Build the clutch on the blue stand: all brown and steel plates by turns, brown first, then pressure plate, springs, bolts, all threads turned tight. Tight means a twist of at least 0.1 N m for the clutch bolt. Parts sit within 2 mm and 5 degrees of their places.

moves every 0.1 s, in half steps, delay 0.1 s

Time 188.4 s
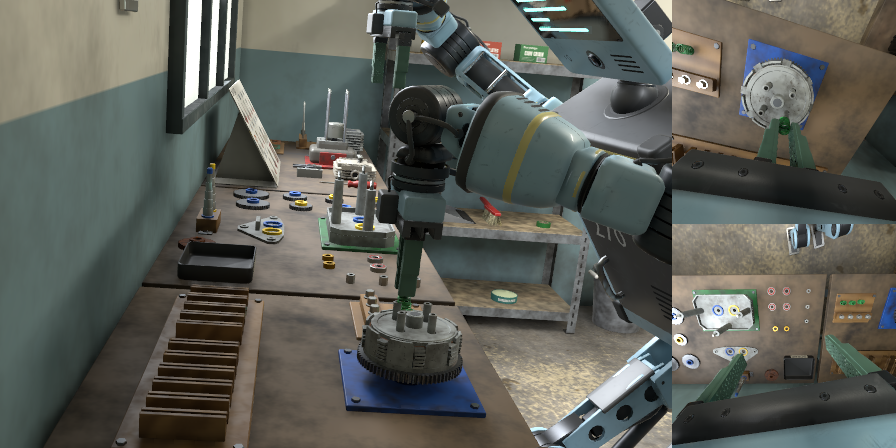C513 R525519610500600500527500404110e560499669 L527575478500600500506500400015e594536444

L500502500
hold
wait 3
L498502501
L498506501
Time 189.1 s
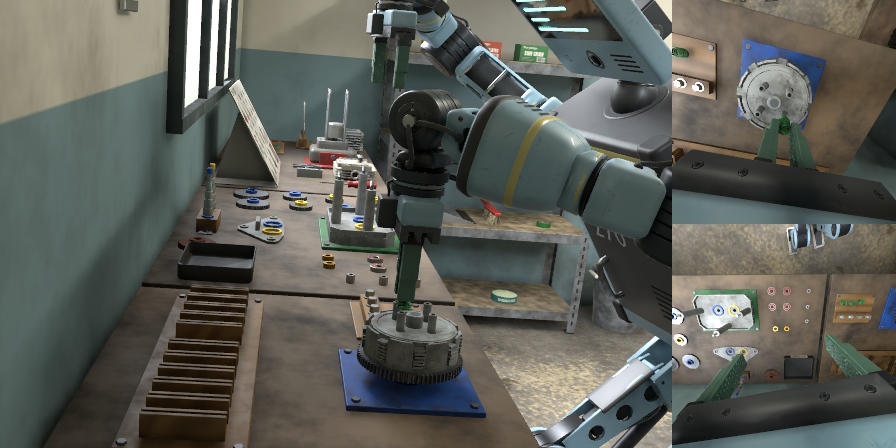C513 R525519610500600500527500404110e560499669 L527576478500600500504500400015e594536443

L500512500
L500516500
hold
L500504500
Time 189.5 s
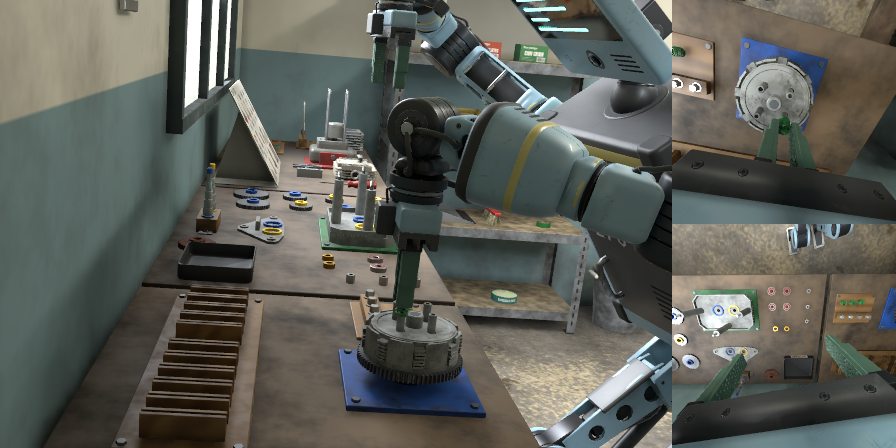C513 R525519610500600500527500404110e560500669 L526578478500600500504500400015e594537443

hold
hold
L500512500
L502524499
L502524499
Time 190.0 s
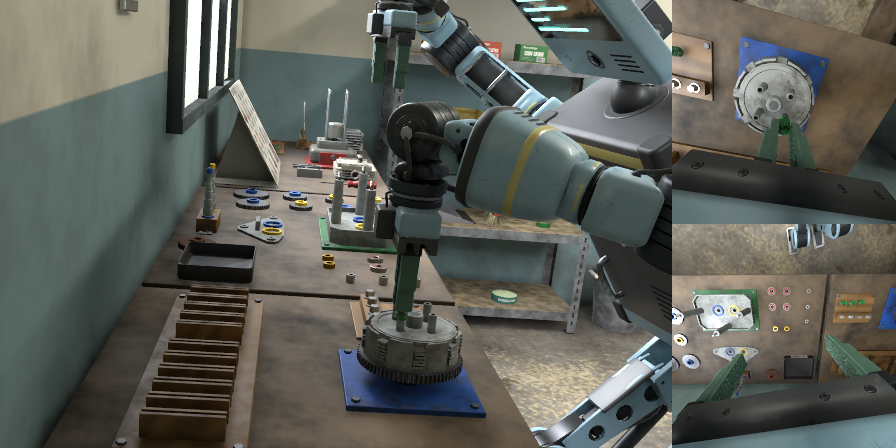C513 R525519610500600500527500404110e560499669 L527580478500600500504500400015e594538443

L500514500
L500508500
L500504500500500500511
hold
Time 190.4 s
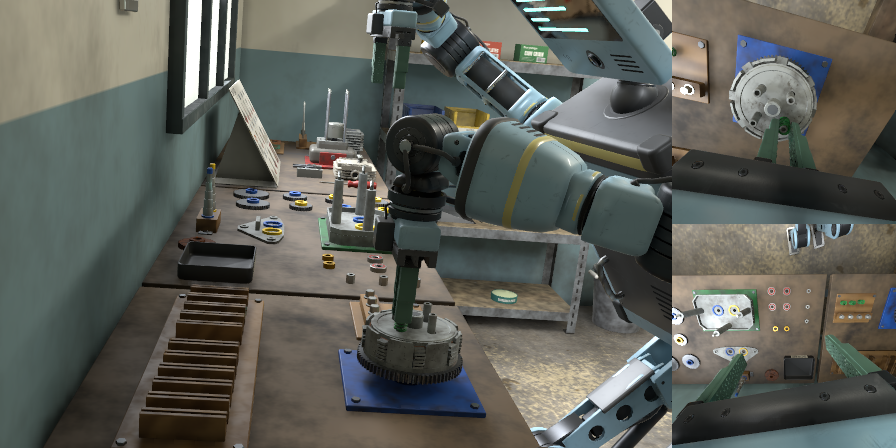C513 R525519610500600500527500404110e560500669 L527583478500600500504500400015e594540443

hold
hold
L499498498500502500500
L499486498500508500500
L500476504500516500500
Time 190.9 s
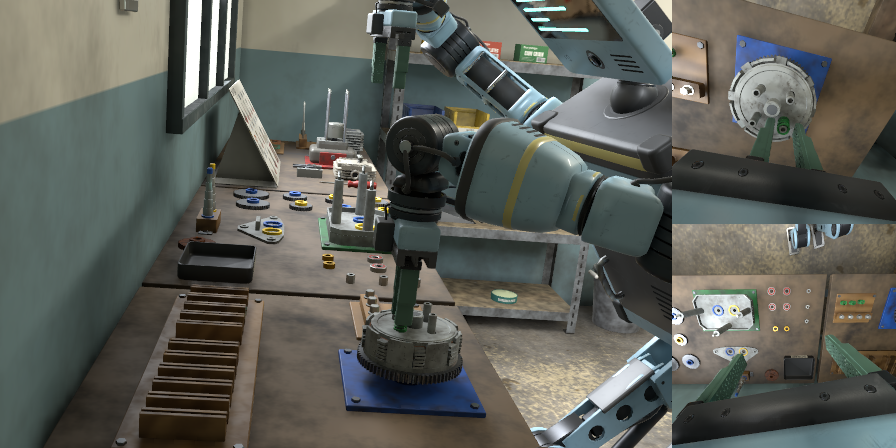C513 R525519610500600500527500404110e560500669 L527583478500600500503500400026e595540443

L507472530500520500500
L514476558499520498500
L517484585499520498500
L519496599500520500500e472490531
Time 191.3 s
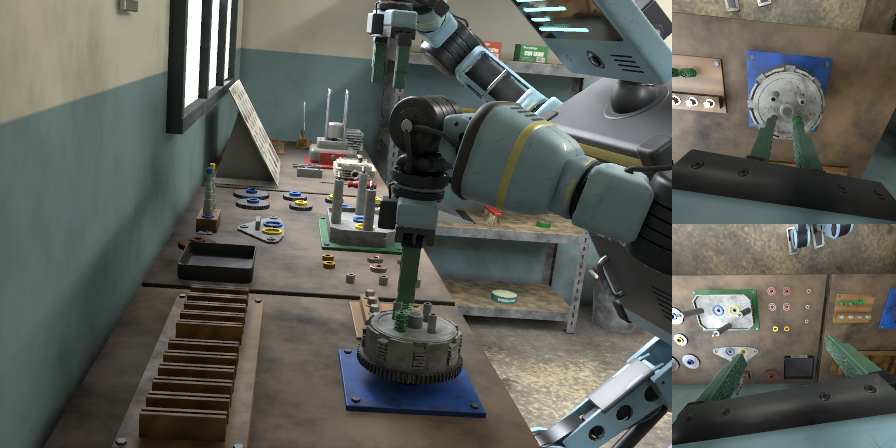C513 R525519610500600500527500404110e560499669 L528577486500600500489500401026e593538445

L519504603500520500500
L519508603500520500500
L519520599500520500500
L519526593500520500500
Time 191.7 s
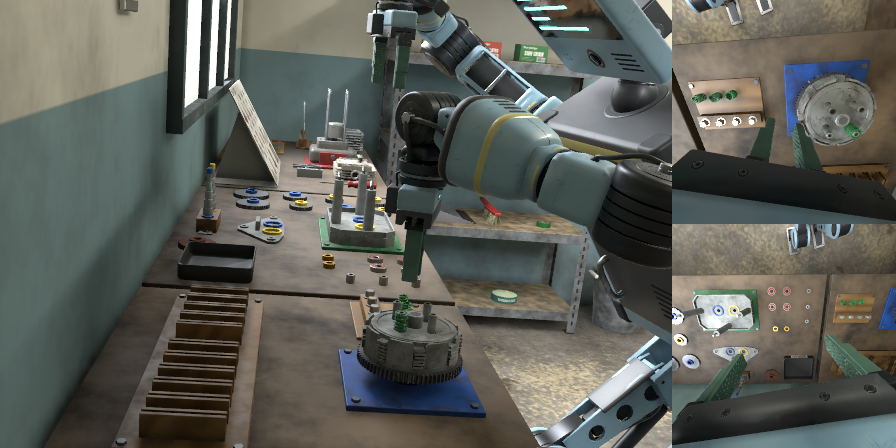C513 R525519610500600500527500404110e560499670 L532578508500600499474499403026e586537453

L518536582502520499500
L514546573502520499500
L512558563500520500500e479524536
L510560555500520500500
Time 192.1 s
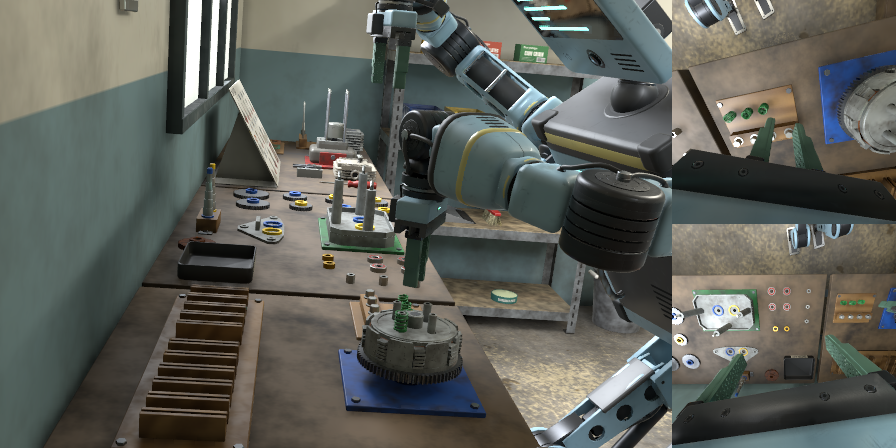C513 R525519610500600500527500404110e560499670 L535585524500600500462500408026e580542462

L508548540500520500500
L505532524500518500500
L501516513500512500500
hold
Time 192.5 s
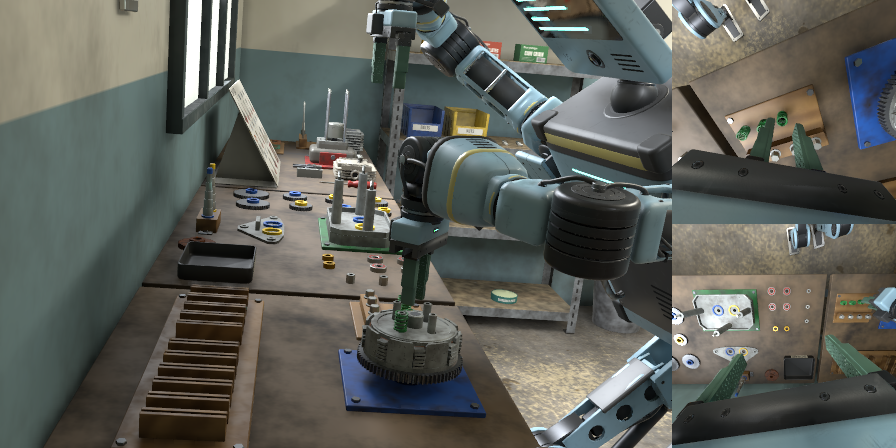C513 R525519610500600500527500404110e560499670 L537596533500600499448500415026e577546467

L500500500
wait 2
L500512500
L498522501
L498524501
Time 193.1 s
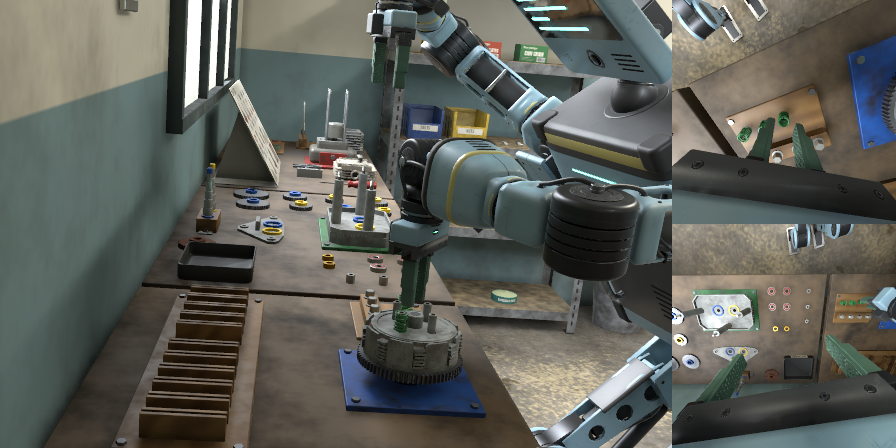C513 R525519610500600500527500404110e560499670 L537597533500600499447500415026e576547468

L500518500503500501500
L500512500
L500506500500500500500
hold
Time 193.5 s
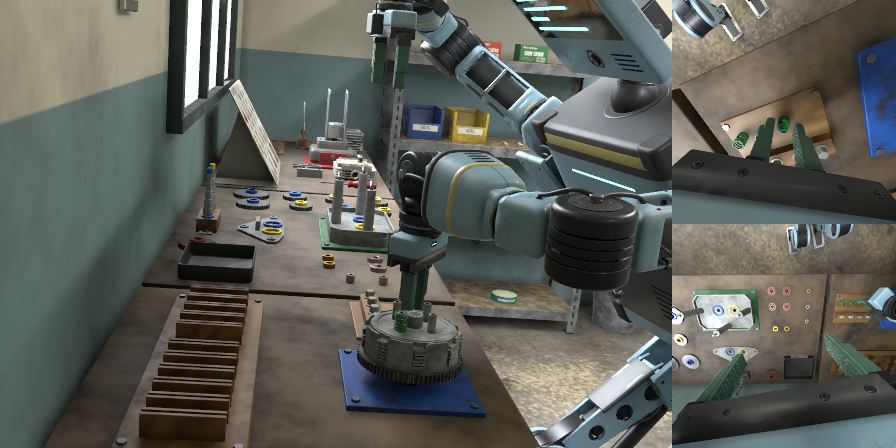C513 R525519610500600500527500404110e560499670 L536601533500600501447500415026e577550467

hold
L500500500500500500474
hold
hold
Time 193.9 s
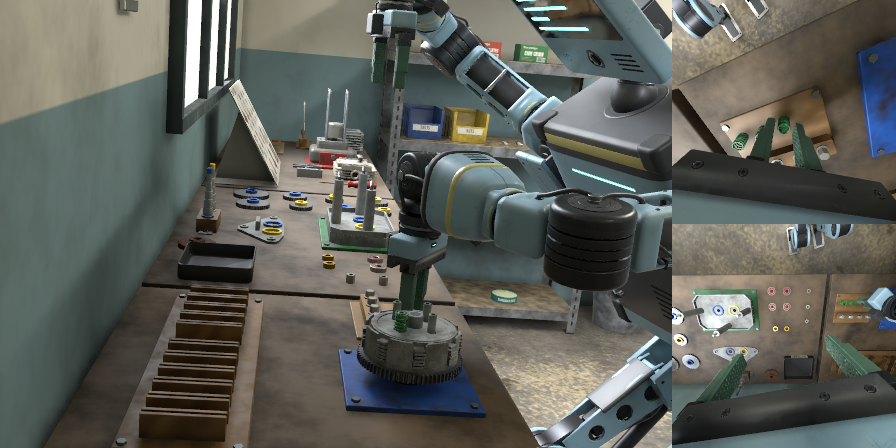C513 R525519610500600500527500404110e560499670 L536601534500600500447500415019e577550468

hold
L500496500500498500500
L500482500500492500500
L499460498500484500500
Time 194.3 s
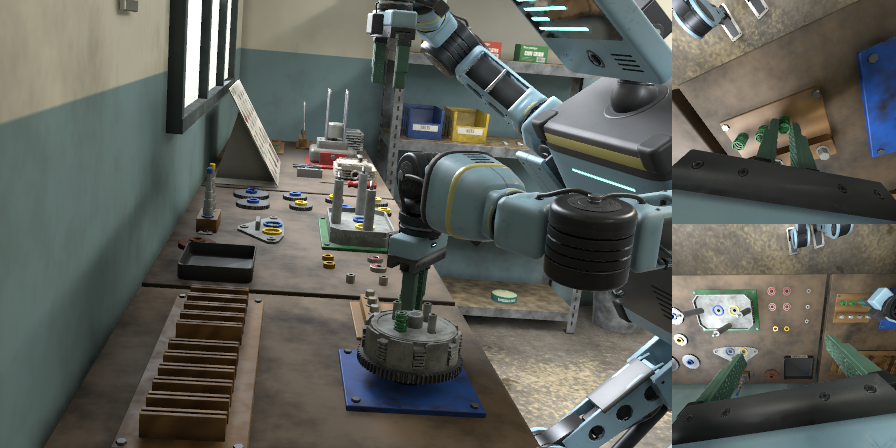C513 R525519610500600500527500404110e560499670 L536601534500600500447500415016e577550468

L500434485500480500500
L499418465500480500500e512452473
L501416445500480500500
L500426429499480498500
